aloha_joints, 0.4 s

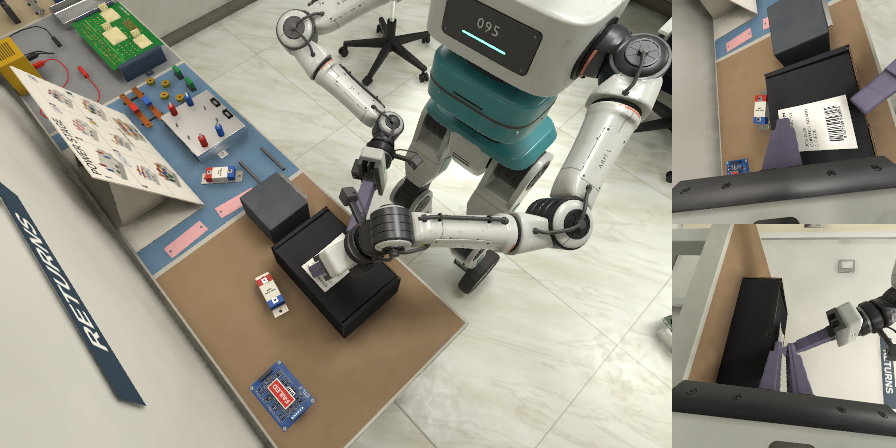R joints 72 28 -114 115 -29 -68 24, 527 24 102, 88 45 -15, 18 -1 98, 8. L joints 67 17 -54 67 68 -76 -59, 645 35 99, 28 -44 -85, -94 5 -34, 0. Torso joints 380. Base. Camera 835 330 888, -32 -38 -87, -72 69 -4
[1.175, 0.297, -0.945, 1.169, 1.180, -1.321, -1.029, 0.00, 1.256, 0.485, -1.997, 2.014, -0.508, -1.185, 0.418, 0.07, 0.380, 0.000, 0.000, 0.000]

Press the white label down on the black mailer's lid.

[1.135, 0.386, -0.968, 1.374, 1.183, -1.337, -0.911, 0.00, 1.286, 0.661, -2.063, 2.183, -0.586, -1.193, 0.433, 0.07, 0.380, 0.000, 0.000, 0.000]
